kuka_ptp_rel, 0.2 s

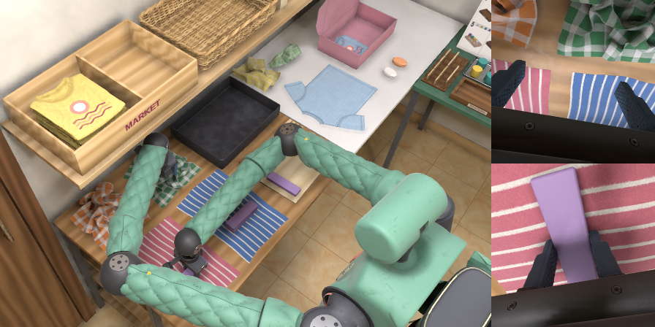R joints 77 8 -99 100 74 -82 2, 604 213 818, 0 0 -100, 100 4 0, 39. L joints 87 27 -96 82 88 -82 55, 895 76 932, 0 0 -100, 0 -100 0, 110. Torso joints 696. Base. Camera -25 700 2474, 39 -46 -80, -73 -68 4

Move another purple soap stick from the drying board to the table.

R: PTP_REL {A1 -0.26, A2 -0.02, A3 -0.16, A4 -0.30, A5 -0.25, A6 0.21, A7 -0.19}
R: GRIP(30.3)
